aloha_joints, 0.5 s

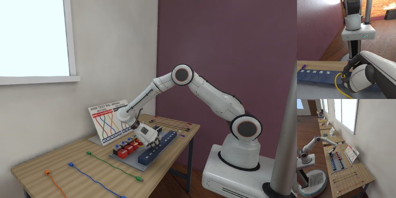R joints -12 46 87 -160 -111 80, 524 -27 74, 1 -64 -77, -98 16 -14, 0, tips 23 54 175, 32 80 178, 10 64 89, -14 61 79, -31 60 72. Torso joints 521. Base. Camera 106 747 533, 52 -83 -19, -85 -53 2
[-0.218, 0.802, 1.510, -2.801, -1.934, 1.394, 0.00, 0.023, 0.054, 0.175, 0.032, 0.080, 0.178, 0.010, 0.064, 0.089, -0.014, 0.061, 0.079, -0.031, 0.060, 0.072, 0.521, 0.000, 0.000, 0.000]

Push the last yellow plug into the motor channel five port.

[-0.214, 0.827, 1.510, -2.820, -1.909, 1.381, 0.00, 0.024, 0.081, 0.165, 0.028, 0.053, 0.165, 0.010, 0.064, 0.089, -0.015, 0.061, 0.079, -0.030, 0.060, 0.072, 0.520, 0.000, 0.000, 0.000]
